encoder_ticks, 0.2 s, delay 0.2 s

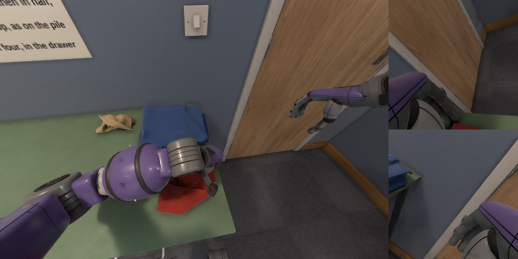R joints 71 112 -46 127 93 -41 21, 404 -378 968, -1 7 -100, 99 10 0, 51, tips 15 14 124, 21 80 126, 4 80 126, -13 80 121. L joints 76 19 -75 121 31 -80 36, 370 -98 797, -2 3 -100, -61 79 4, 37, tips 14 -21 124, 21 -72 125, 4 -72 126, -13 -73 122. Torso joints 369. Base. Head -9 49. Camera 181 -12 1245, 65 -10 -75, -15 -99 0
2861,3321,1522,3493,3104,1581,2284,51,15,14,124,21,80,126,4,80,126,-13,80,121,2916,2262,1195,3423,2400,1138,2461,37,14,-21,124,21,-72,125,4,-72,126,-13,-73,122,369,0,0,2048,1949,2603

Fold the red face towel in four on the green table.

2861,3320,1523,3492,3104,1580,2283,51,15,14,124,21,80,126,4,80,126,-13,80,121,2909,2272,1192,3430,2393,1144,2461,26,15,-26,124,21,-66,125,4,-65,125,-13,-66,122,369,0,0,2048,1949,2603
